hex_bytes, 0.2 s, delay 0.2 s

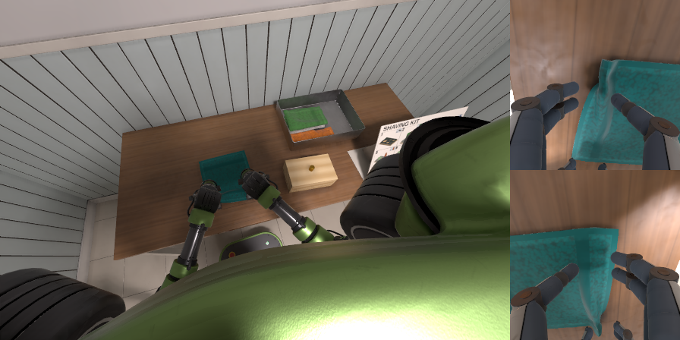R -31 811 284, -7 100 -2, 28 0 -96, 41, tips 0 -30 146, 12 28 147, -12 29 147. L -179 811 237, 0 100 0, -30 0 95, 41, tips 0 29 145, 12 -29 147, -12 -28 147. Base. Camera 860, 0 90 43, 100 0 0

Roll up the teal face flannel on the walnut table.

800800800800800800AD38008008008008008008008008008068057FC800800800ACD800800800800800800800800800800800800
